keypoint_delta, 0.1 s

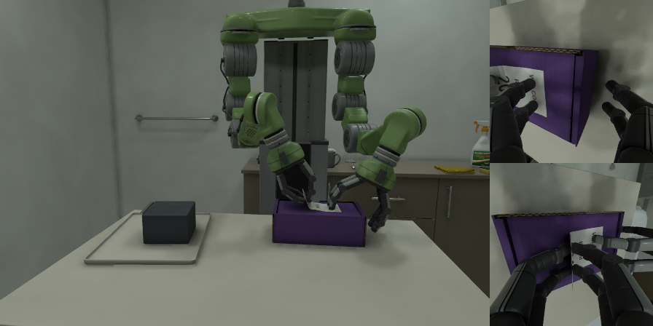R 153 240 887, 45 89 -5, 88 -46 -11, 0, tips 18 -6 145, 18 6 146, -18 6 146, -18 -5 145. L 273 282 871, -43 90 5, 89 43 -11, 100, tips 19 57 147, 18 -59 146, -18 -59 146, -18 57 147. Base. Camera 341, 0 17 99, 100 0 0

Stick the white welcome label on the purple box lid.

R501500500499499500499499500t500506497i500490496m500489495r500510496 L498504500500498501507505500t500500500i500503501m500505501r500500500 B500500500
